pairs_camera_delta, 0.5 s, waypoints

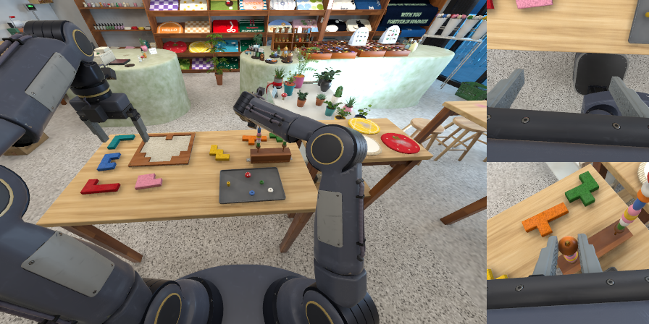R 75 -180 747, 29 2 96, 91 30 -29, 25. L -345 -72 471, 0 69 72, 100 -1 1, 110. Camera 670, 0 -69 -73

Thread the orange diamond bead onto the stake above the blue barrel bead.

R: position x=+0 y=+9 z=+10 rotation rx=+0.0 ry=-0.1 rz=+0.1 grip=+11 | L: rotation rx=+0.1 ry=+0.0 rz=+0.0
